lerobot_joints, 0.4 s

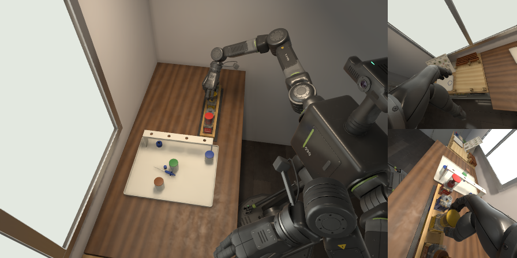R joints 62 105 -92 77 147 -64 -101, 234 -613 139, 1 0 -100, 65 76 1, 38, tips 15 18 124, 24 71 125, 5 70 124, -10 43 56, -22 42 51. L joints 109 39 -54 87 73 -113 40, 477 236 561, 0 0 -100, -100 0 0, 96, tips 15 12 123, 21 -106 124, 4 -106 125, -13 -107 122, -28 -104 102. Torso joints 353. Base. Camera 618 339 1154, -17 -59 -79, -96 28 0
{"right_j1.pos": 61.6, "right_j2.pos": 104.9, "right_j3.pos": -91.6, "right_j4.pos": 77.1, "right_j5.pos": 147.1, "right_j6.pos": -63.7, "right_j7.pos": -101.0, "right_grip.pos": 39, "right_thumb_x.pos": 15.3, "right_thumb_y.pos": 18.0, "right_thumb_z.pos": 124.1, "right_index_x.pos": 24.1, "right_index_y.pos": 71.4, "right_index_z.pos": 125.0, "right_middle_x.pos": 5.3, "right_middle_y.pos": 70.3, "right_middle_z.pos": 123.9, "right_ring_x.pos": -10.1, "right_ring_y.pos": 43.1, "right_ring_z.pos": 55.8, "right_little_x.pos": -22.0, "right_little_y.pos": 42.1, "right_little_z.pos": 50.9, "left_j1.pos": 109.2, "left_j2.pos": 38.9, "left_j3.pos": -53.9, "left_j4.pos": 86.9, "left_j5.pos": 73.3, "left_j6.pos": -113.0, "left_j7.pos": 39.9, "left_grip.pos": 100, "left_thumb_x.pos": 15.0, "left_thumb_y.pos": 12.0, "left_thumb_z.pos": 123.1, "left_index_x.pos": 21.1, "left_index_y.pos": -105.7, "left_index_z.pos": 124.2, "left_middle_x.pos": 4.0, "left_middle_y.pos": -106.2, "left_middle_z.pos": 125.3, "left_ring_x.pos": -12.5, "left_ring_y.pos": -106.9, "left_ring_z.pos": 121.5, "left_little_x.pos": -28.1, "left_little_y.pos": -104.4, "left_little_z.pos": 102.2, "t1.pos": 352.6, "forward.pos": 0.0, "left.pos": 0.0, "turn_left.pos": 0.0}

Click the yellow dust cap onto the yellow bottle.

{"right_j1.pos": 61.2, "right_j2.pos": 104.2, "right_j3.pos": -92.8, "right_j4.pos": 76.9, "right_j5.pos": 147.4, "right_j6.pos": -62.7, "right_j7.pos": -101.4, "right_grip.pos": 46, "right_thumb_x.pos": 14.8, "right_thumb_y.pos": 15.9, "right_thumb_z.pos": 124.3, "right_index_x.pos": 24.1, "right_index_y.pos": 75.7, "right_index_z.pos": 125.1, "right_middle_x.pos": 5.0, "right_middle_y.pos": 75.1, "right_middle_z.pos": 124.5, "right_ring_x.pos": -10.2, "right_ring_y.pos": 43.4, "right_ring_z.pos": 55.7, "right_little_x.pos": -21.4, "right_little_y.pos": 41.3, "right_little_z.pos": 51.1, "left_j1.pos": 109.2, "left_j2.pos": 39.0, "left_j3.pos": -53.8, "left_j4.pos": 86.9, "left_j5.pos": 73.3, "left_j6.pos": -113.0, "left_j7.pos": 39.9, "left_grip.pos": 100, "left_thumb_x.pos": 15.0, "left_thumb_y.pos": 12.0, "left_thumb_z.pos": 123.1, "left_index_x.pos": 21.1, "left_index_y.pos": -105.7, "left_index_z.pos": 124.2, "left_middle_x.pos": 4.0, "left_middle_y.pos": -106.2, "left_middle_z.pos": 125.3, "left_ring_x.pos": -12.5, "left_ring_y.pos": -106.9, "left_ring_z.pos": 121.5, "left_little_x.pos": -28.1, "left_little_y.pos": -104.4, "left_little_z.pos": 102.2, "t1.pos": 352.3, "forward.pos": -0.2, "left.pos": 0.1, "turn_left.pos": 0.0}
